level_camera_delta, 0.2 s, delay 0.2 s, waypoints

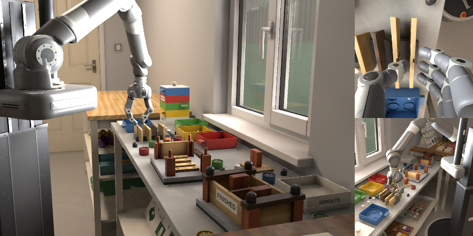R -185 317 1662, -6 100 -2, -96 -7 -29, 14, tips 0 -20 176, 30 18 178, 0 18 178, -30 18 178. Base. Camera 1176, 0 18 98, 100 0 0

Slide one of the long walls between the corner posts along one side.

R500522498500500500499t500500500i500500500m500499500r500500500 B500500501
